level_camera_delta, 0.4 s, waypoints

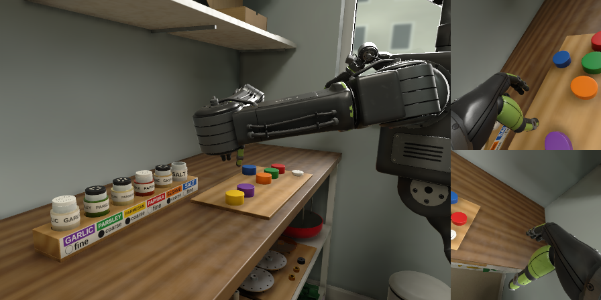R 427 78 1246, 1 100 0, -70 0 71, 96, tips 15 -12 123, 21 106 124, 4 106 125, -13 107 122, -28 104 102. L 26 233 969, -2 100 0, 48 1 -88, 62, tips 15 -8 124, 24 -85 125, 6 -85 126, -10 -40 66, -22 -39 60. Base. Camera 333, 0 21 98, 100 -2 0

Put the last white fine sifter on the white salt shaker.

R500500500500500501500 L580510550501494500499t500500500i500500500m500499500l500500499 B500500500
